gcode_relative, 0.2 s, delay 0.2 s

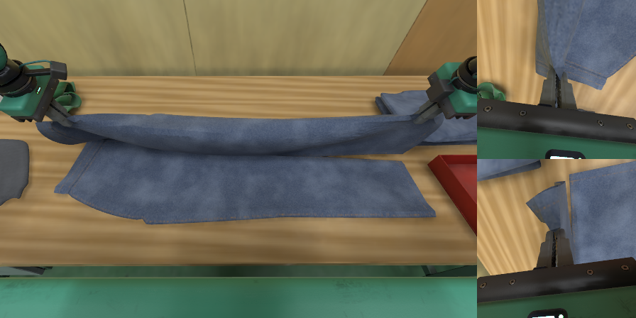R 530 -451 987, 25 0 -97, -97 1 -25, 4. L 528 429 982, 26 0 -97, -97 0 -26, 4. Base. Head 0 52. Camera 130 0 1335, 61 0 -79, 0 -100 0

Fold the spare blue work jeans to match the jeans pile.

T1 G91 G1 X-20.9 Y0.1 Z-16.2 A-0.1 B-2.9 C0.0 S0.0
T2 G91 G1 X-18.3 Y0.2 Z-15.2 A-0.1 B-3.2 C0.0 S5.6
